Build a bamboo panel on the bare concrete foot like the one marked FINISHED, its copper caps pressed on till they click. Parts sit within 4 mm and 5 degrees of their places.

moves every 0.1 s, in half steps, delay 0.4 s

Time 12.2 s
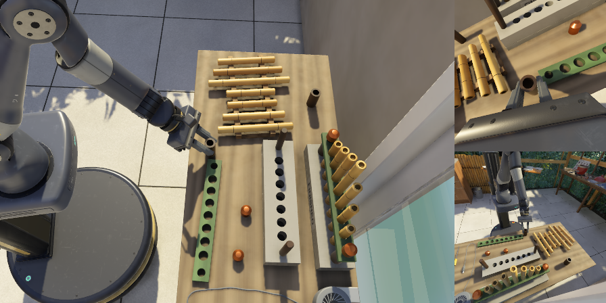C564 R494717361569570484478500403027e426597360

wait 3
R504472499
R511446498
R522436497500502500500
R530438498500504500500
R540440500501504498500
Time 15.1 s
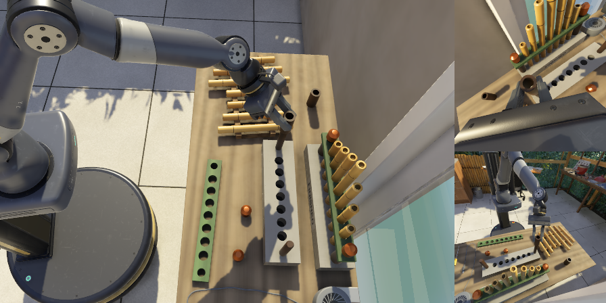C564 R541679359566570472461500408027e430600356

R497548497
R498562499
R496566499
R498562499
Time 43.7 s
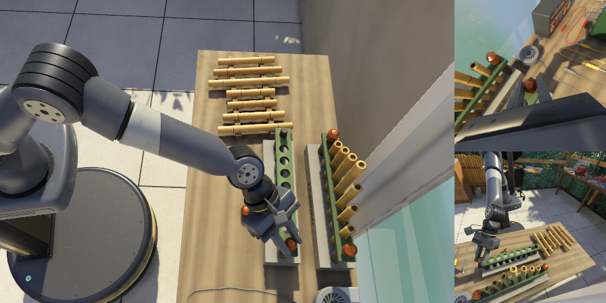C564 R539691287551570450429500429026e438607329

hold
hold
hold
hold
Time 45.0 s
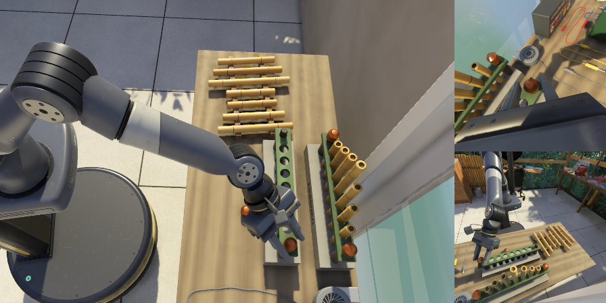C564 R539690288551570450429500429041e438606329

R436536577500492500500
R439554574500492500500
R444568567500492500500
R448572562502492501500
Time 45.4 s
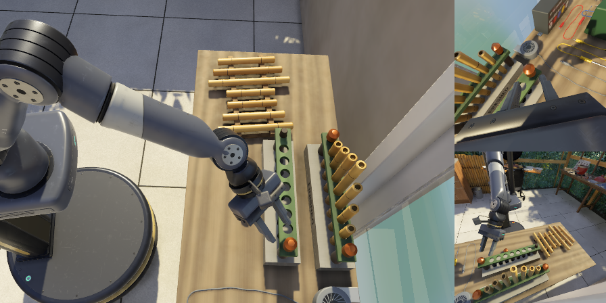C564 R530688297552570451432500427041e432600333

R456570552502494501500
R466562541500496500500
R477546528500496500500
R484530515
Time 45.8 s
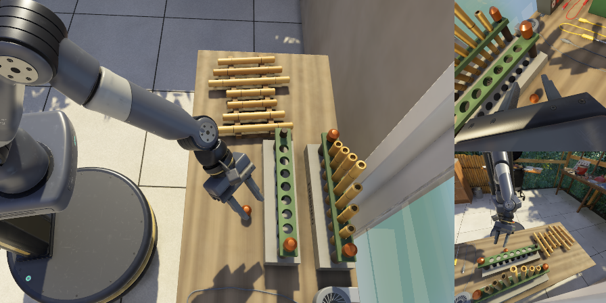C564 R517700313555570454436500423047e428597340

R491514507
hold
hold
hold
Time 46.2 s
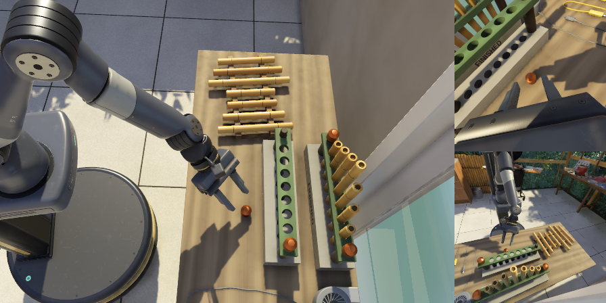C564 R511712321557570457439500421047e432600344

hold
hold
hold
R501498498
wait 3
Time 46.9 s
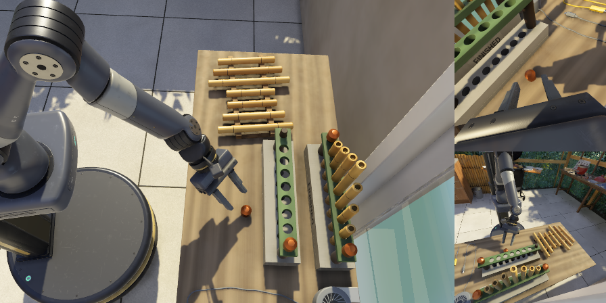C564 R510713322557570457439500421047e433601345

R510516489
R525532479500500500496
R530536477
R526530480500500500497
R516522485
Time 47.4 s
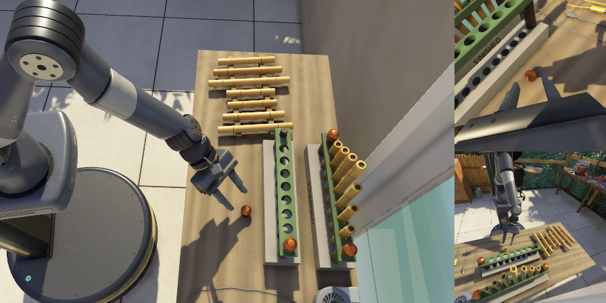C564 R511714322557570457439500421047e433601345

R510514491
R504506495
hold
R498498499
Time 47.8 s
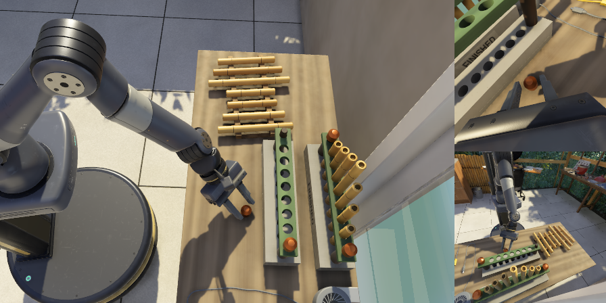C564 R517721317556570457439500421040e440607342

R498498499500500500460
hold
hold
hold
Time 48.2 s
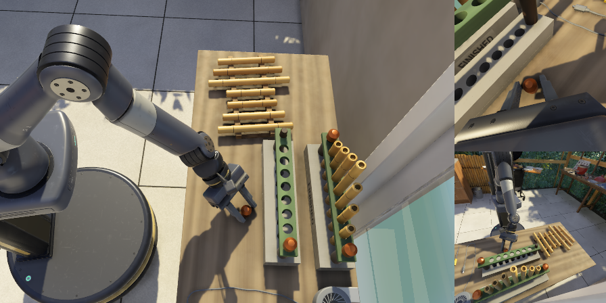C564 R518723316556570457439500421040e441610341

hold
hold
R501470504
R505442510500498500500
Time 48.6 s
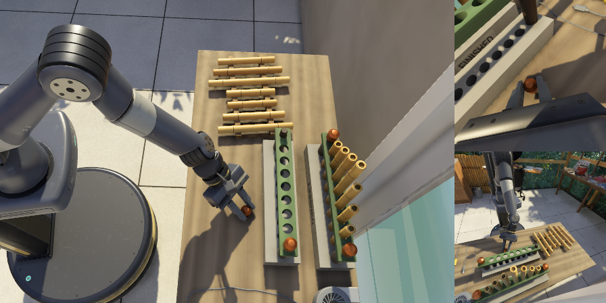C564 R518723316556570457439500421027e441610341

R510424520
R516418533
R522414544500498500500
R527416550
R528420557500496500500
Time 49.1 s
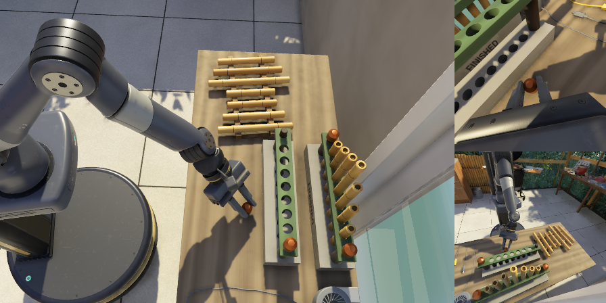C564 R519717317557570457439500421027e438606342

R533424563
R537430569500496500500
R539442574500496500500
R541458581500496500500
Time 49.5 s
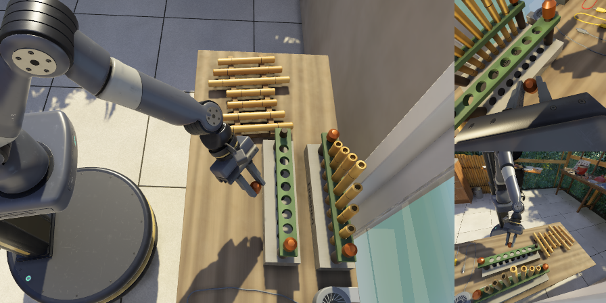C564 R523699326557570457440500420027e430599346

R542474583501494498500
R539494574
R532512558500496500500
R519522537
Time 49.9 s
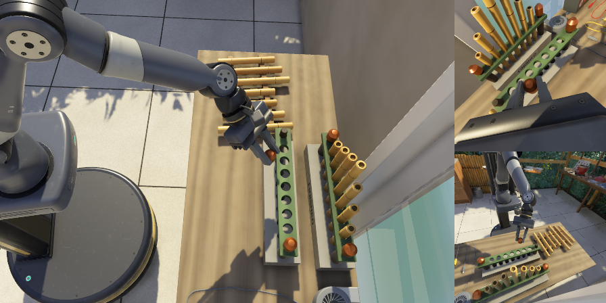C564 R531684341558570459442500418027e428597352

R507520515
R501510504
hold
R498500499
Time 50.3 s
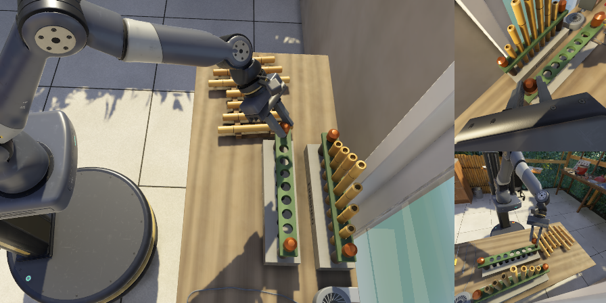C564 R540683357559570461445500416027e433603359

hold
hold
hold
R499506497501500498500
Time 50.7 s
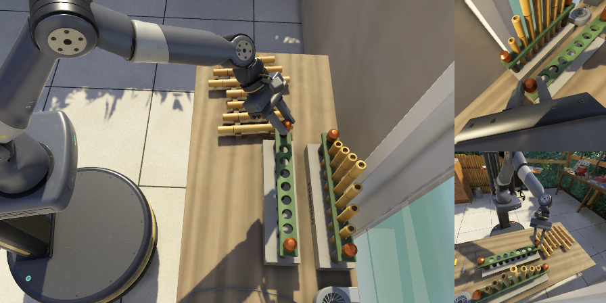C564 R541686359560570461445500416027e435605360

R499512497
R499516497
R499514497
R498516499
R498516499
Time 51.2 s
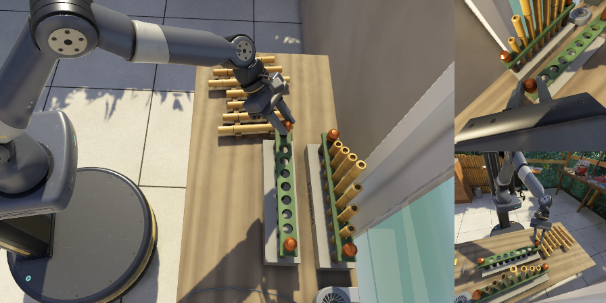C564 R541686359560570461445500416027e435605360

R498516499
R496520499
R496526499
R497532497
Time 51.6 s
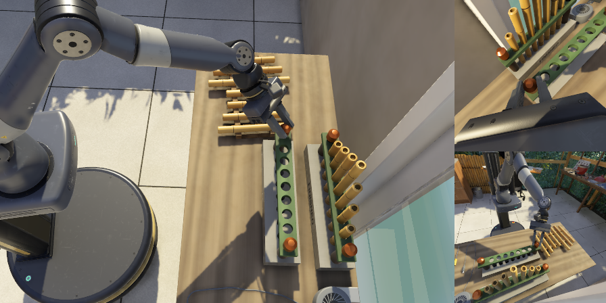C564 R541690359560570461445500416027e436607361

R499532497
hold
R499530497502502505500
hold
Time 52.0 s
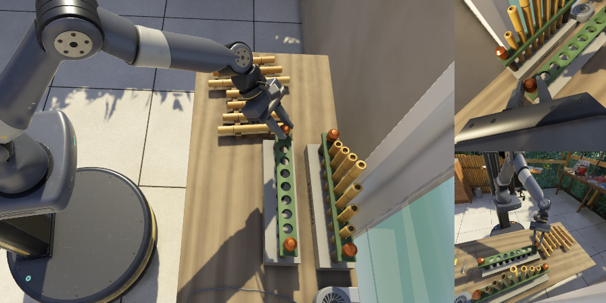C564 R541691359561569461445501416027e437607361

R498528499
R498518499502498505500
R498508499
R498500499502498505500
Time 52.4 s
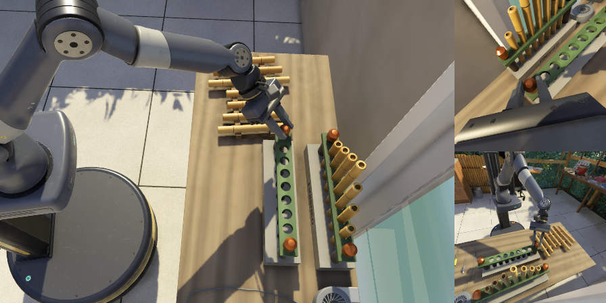C564 R541691359562568461445501416027e437608361

R499496497
R498494499
hold
R498494499
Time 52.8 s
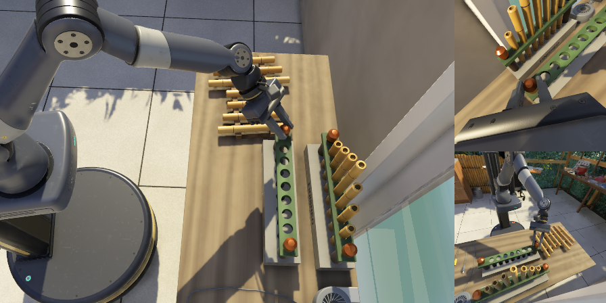C564 R541691359561569461446501416027e437607361

hold
R498494499498498499515
hold
R496498499500500500500
hold
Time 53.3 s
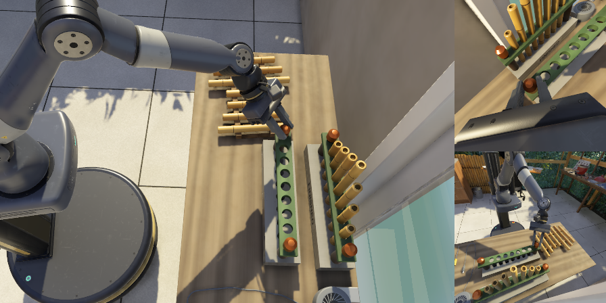C564 R541691359560570462446501416027e436607360

hold
hold
R480484510504504499500
R462470522508508496500
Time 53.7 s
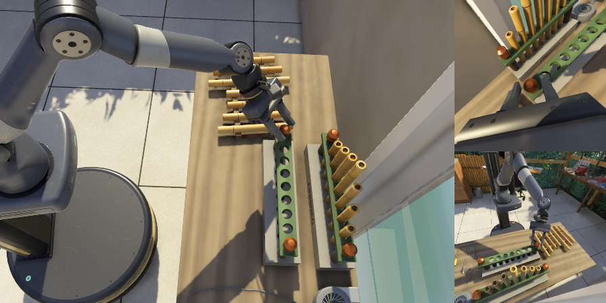C564 R541690359561570462447501415042e436607360

R461476526516514491500
R469496521522520487500
R477508517527522484500
R479510518527520484500
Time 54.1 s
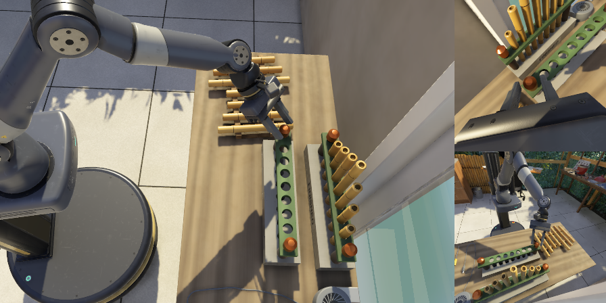C564 R539689361560570462445503417042e435606361

R479510516527522484500
R479512516527522484497
R479512516527522484500
R479512516528522487500
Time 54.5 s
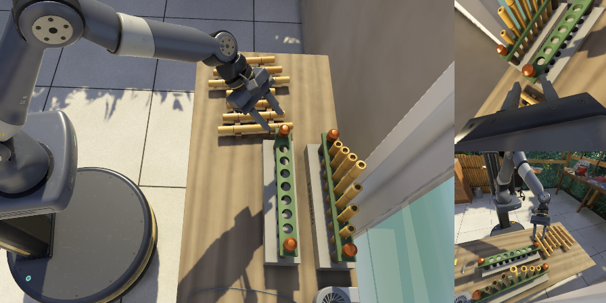C564 R533688365563570466435522427042e430601362

R480512514528520487500
R480512514528520487500
R479512516528522487500
R481512517530522487500
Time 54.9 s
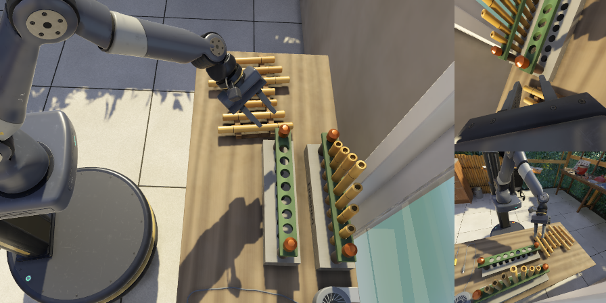C564 R528691369565569469429543445039e428600363

R481512517530520487500
R480512514530520487497
R479512516529522489500
R480512514529522489500
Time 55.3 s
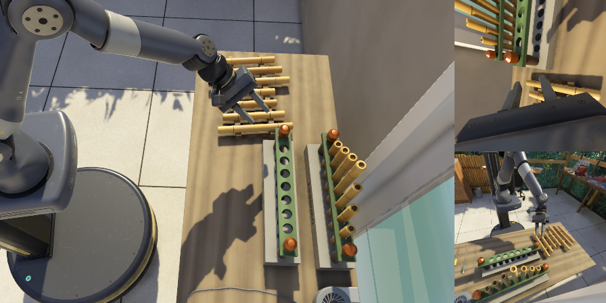C564 R524694373568569474427559467039e426599364

R479512516531522490500
R479512516531520490500
R482512515531520492500
R482514515531520492500
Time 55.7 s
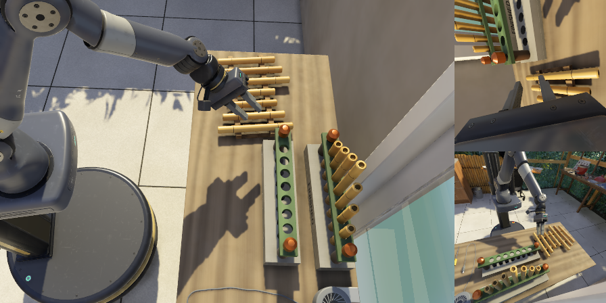C564 R521697377570568478429570493036e425598365

R479512516531522492500
R479512516531522492497
R479512516532520493500
R480514514532520493500
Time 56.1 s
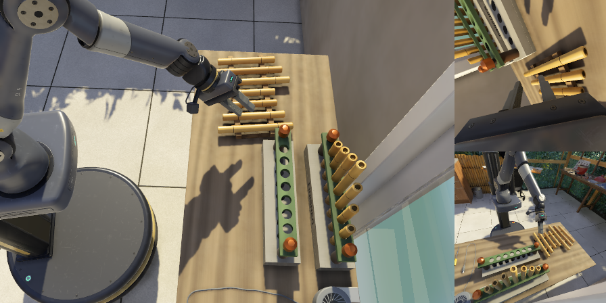C564 R517700380571568483435573520036e424598366

R482512515532520493500
R481512517532520494500
R479512516532520494500
R479512516532520494500
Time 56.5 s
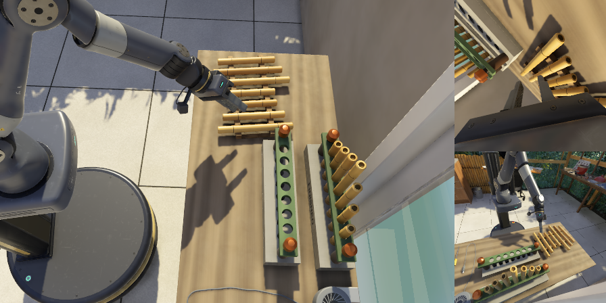C564 R512703384573567488444569546033e423598368

R479512516533520497500
R480512514533520497497
R482512515533520497500
R481512517533520497500
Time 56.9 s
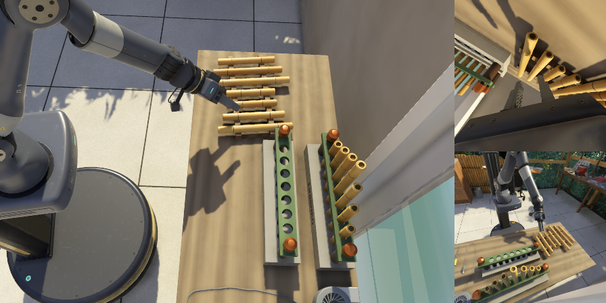C564 R508706388575566492456558569033e423598369

R479512516533520497500
R480512514532520499500
R480512514532520499500
R481512517532518499500
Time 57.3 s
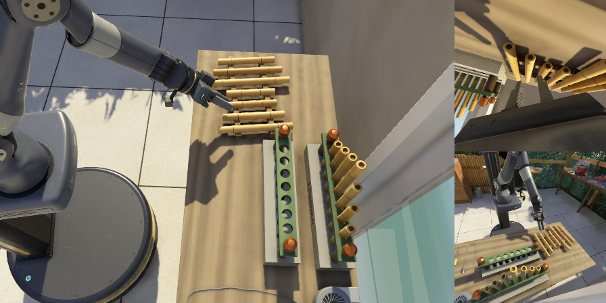C564 R505709392575566498468539586030e423598371

R482512515530516500500
R485510512525514501500
R489504507519510500500
R492502504511508500500
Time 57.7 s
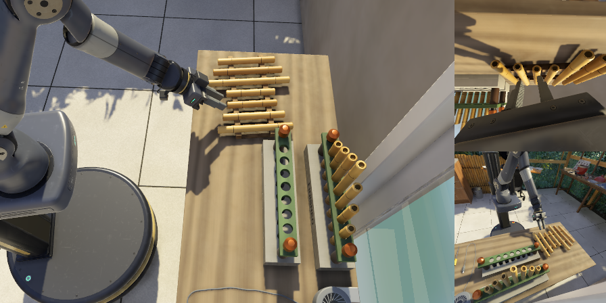C564 R500712395576565502482518597030e422599373

hold
R498500499502500501500
hold
hold
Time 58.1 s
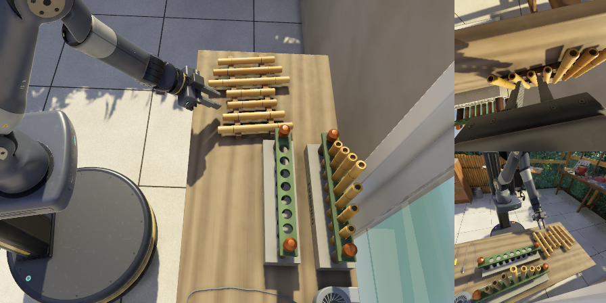C564 R498714398576564506491501600030e423600374

hold
R517512500
R535526502
R539532503
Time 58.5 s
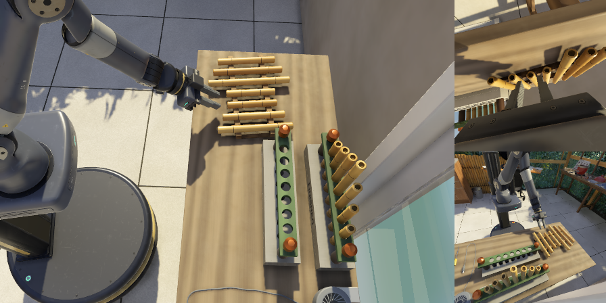C564 R497714398576565506492500600030e423600375

R533528503
R523518502
R515510499
R507504498
hold
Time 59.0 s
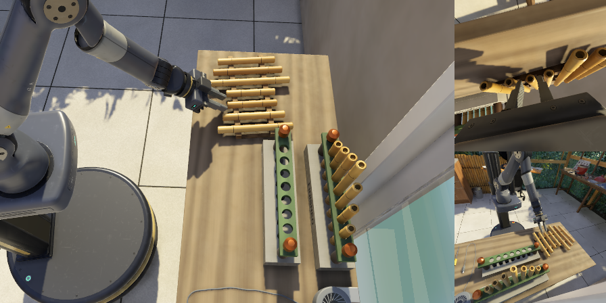C564 R503718399576565506492500600030e428605376

hold
R498498499503500499470
hold
R499498497500500500500
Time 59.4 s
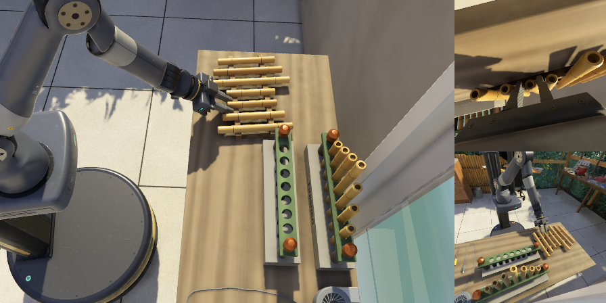C564 R507722399576565506492500600030e431608376

hold
hold
hold
R499468497
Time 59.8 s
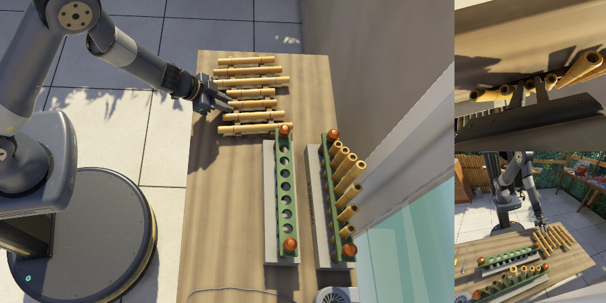C564 R507722399576564507492499600021e431608376

R499438497
R500422494497498501500
R502426488494498500500
R505436481487496500500
R508446473483494500500
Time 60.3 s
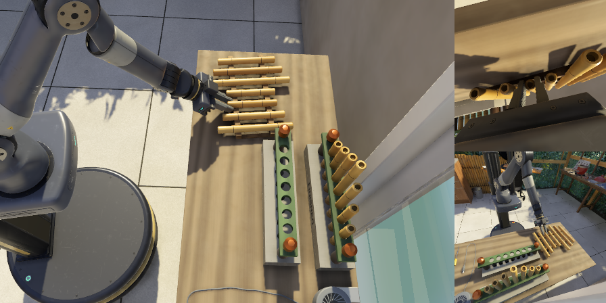C564 R507719399576564506492500600020e430607376

R510454465478492501500
R510460461476492502500
R511462457474492501500
R513460458471490502500
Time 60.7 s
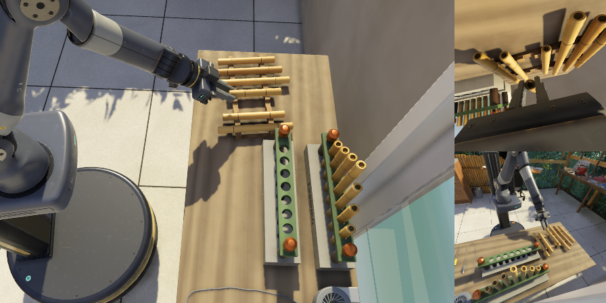C564 R508704397576565505490504599020e422597370

R514460456469490504500
R514462454469490504500
R514462450470488506500
R515460448469486508500
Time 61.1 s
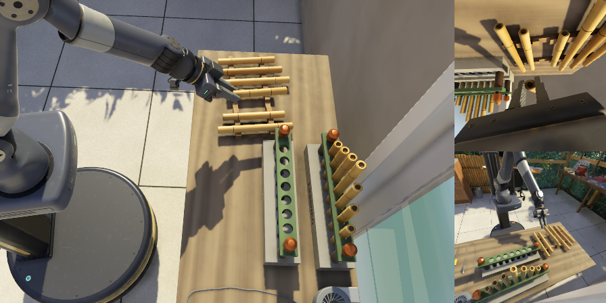C564 R510695389575566498484521596020e418593365

R515460446467486509500
R516458444465486509500
R516462444466486511500
R517462442466486513500
